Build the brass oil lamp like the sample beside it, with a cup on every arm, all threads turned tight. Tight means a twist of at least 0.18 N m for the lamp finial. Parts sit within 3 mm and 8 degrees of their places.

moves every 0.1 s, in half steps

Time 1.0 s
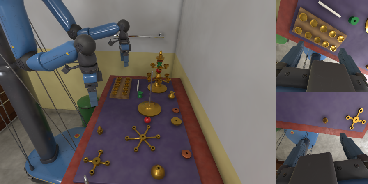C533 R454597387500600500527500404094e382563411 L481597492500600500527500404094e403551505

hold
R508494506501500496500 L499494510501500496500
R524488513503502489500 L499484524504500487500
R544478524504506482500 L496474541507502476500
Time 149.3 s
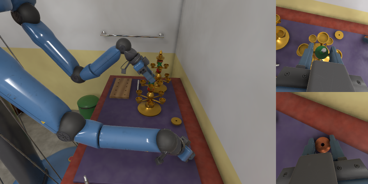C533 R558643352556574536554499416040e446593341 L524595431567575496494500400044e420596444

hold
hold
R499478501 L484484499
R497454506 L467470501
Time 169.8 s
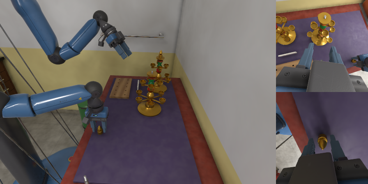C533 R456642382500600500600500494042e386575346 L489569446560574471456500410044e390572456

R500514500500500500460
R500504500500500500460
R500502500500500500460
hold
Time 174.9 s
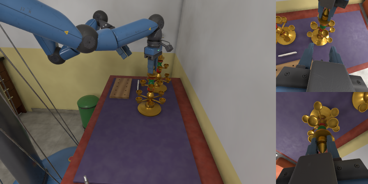C533 R521584431500600500564500577026e454533388 L489569446560574471456500410044e390572456

R497504500501606501500
R499504499500606500500
R497504500500606500500
R497504500501606499500
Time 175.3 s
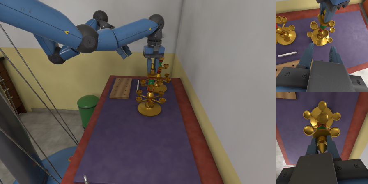C533 R522584431500600500600500508026e454533388 L489569446560574471456500410044e390572456

R497504500501606499500
R497504500500606500500
R497504500500606500500
R497504500500606500500
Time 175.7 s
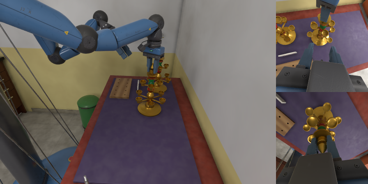C533 R522584431501600500575499434026e454533388 L489569446560574471456500410044e390572456

R497504500500606500500
R497504500501606499500
R497504500501606499500
R497504500501606501500
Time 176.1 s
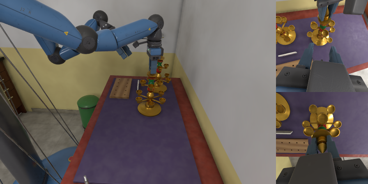C533 R522584430501600500505500400026e454534388 L489569446560574471456500410044e390572456

R497504500501606501500
R496504501501606501500
R496504501503606500500
R496504501501606499500
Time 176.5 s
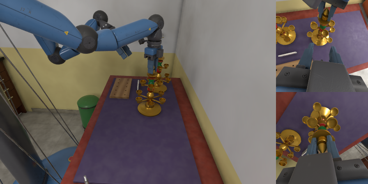C533 R522584430501600499439500421026e454534388 L489569446560574471456500410044e390572456

R496504501501606499500
R496504501501606499500
R496504501501606499500
R497504503503606500500
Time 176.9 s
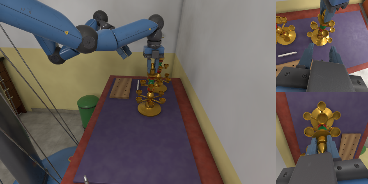C533 R522584430501600499400501499026e454533388 L489569446560574471456500410044e390572456

R499504501503606500500
R499504501500606500500
R499504501500600500500
R499504501500562500500
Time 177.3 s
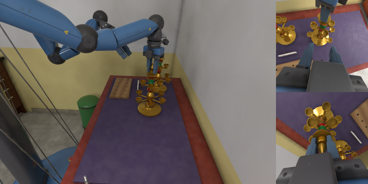C533 R522584430500600499425501566026e454533388 L489569446560574471456500410044e390572456

hold
R499502501500504500500
hold
hold
R499504501500500500512
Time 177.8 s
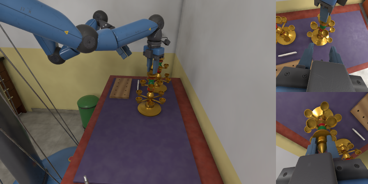C533 R521584430500600499428501569026e454533388 L489569446560574471456500410044e390572456

hold
hold
hold
R500500500500492500500
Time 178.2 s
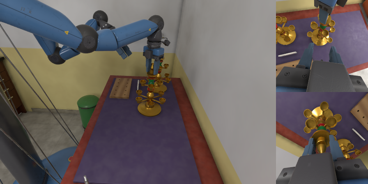C533 R521585431500600499427501569038e454533388 L489569446560574471456500410044e390572456

R500498500500454500500
R499498499500414500500
R499498499500396500500
R500498500500394500500
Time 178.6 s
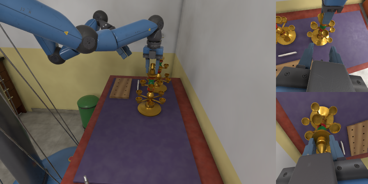C533 R521585430501600499401501511038e454534388 L489569446560574471456500410044e390572456

R500498500500392500500
R500500500500392500500
R500500500500392500500
R500500500500394500500
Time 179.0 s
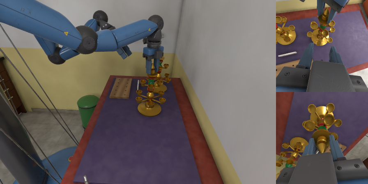C533 R521584431501600500418501443038e454534388 L489569446560574471456500410044e390572456

R499500499499392501500
R499498499499392501500
R500498500500394500500
R500500500500392500500
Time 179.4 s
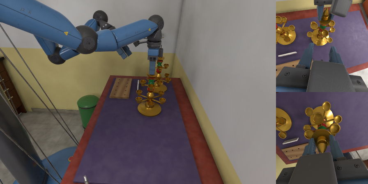C533 R521584430501600500496500400038e454534388 L489569446560574471456500410044e390572456

R500500500500392500500
R499498501500392500500
R499498501500392500500
R500500500499392499500
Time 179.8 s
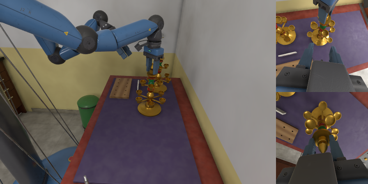C533 R521584431500600500571500429038e454534388 L489569446560574471456500410044e390572456

R500500500499392499500
R499498499500394500500
R499498499499394501500
R500500500499392501500
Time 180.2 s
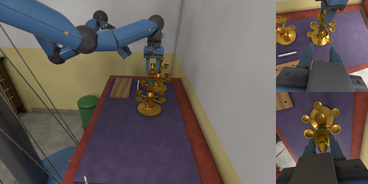C533 R521584430500600500600500503038e454534388 L489569446560574471456500410044e390572456

R499500501500392500500
R500498500500392500500
R500498500500392500500
R500498500500392500500
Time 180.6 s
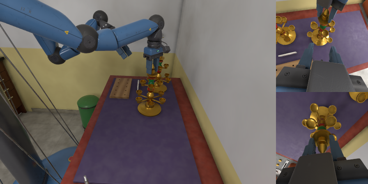C533 R521584431500600500565500576038e454533388 L489569446560574471456500410044e390572456

R499500499500392500500
R499500499500392500500
R500500500500392500500
R500498500500400500500
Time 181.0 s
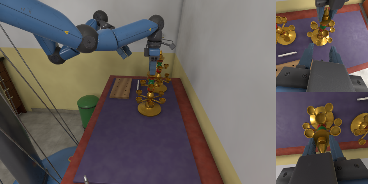C533 R521584430500600500490500599038e454533388 L489569446560574471456500410044e390572456

R500498500500438500500
hold
hold
R500498500500500500462
hold
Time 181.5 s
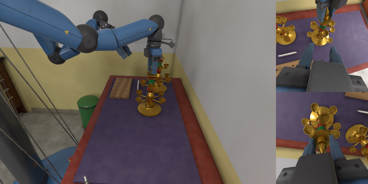C533 R521584431500600499472500596038e454533388 L489569446560574471456500410044e390572456

hold
hold
hold
hold
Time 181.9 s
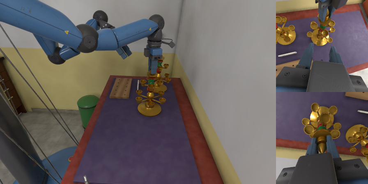C533 R521584430500600499472501596026e454533388 L489569446560574471456500410044e390572456

R499500501500508500500
R499500501500546500500
R499500501501586499500
R499500501501604499500
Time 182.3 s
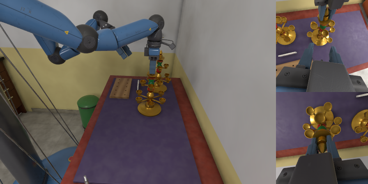C533 R521584430500600500516500599026e454533388 L489569446560574471456500410044e390572456

R499500501500608500500
R499500501500608500500
R499500501501608499500
R497500500501608499500
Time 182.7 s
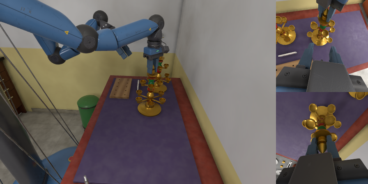C533 R522584431500600500583500555026e454533388 L490569446560575471456500410044e390572456

R497500500501608499500
R497500500501608499500
R497500500501606499500
R497500500501608499500
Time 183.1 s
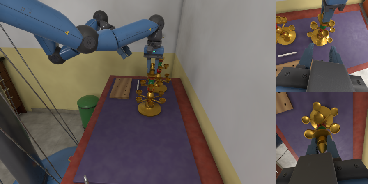C533 R522584431500600500599500487026e454533388 L490569446560575471456500410044e390572456

R497500500501608499500
R497500500501608499500
R497500500500608500500
R497500500500608500500
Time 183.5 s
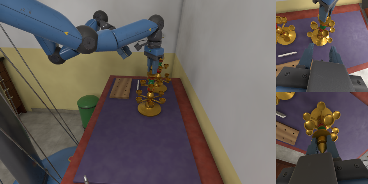C533 R522584430501600500549500413026e454534388 L490569446560575471456500410044e390572456

R497500500500608500500
R497500500500608500500
R497500500500606500500
R497502500500608500500
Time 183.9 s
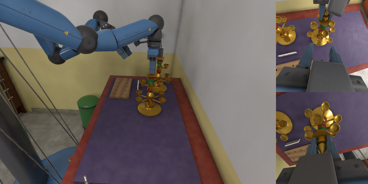C533 R522584430501600500469500405026e454534388 L490569446560574471456500410044e390572456

R497502500500608500500
R497502500500608500500
R497502500501608499500
R497502500501608499500
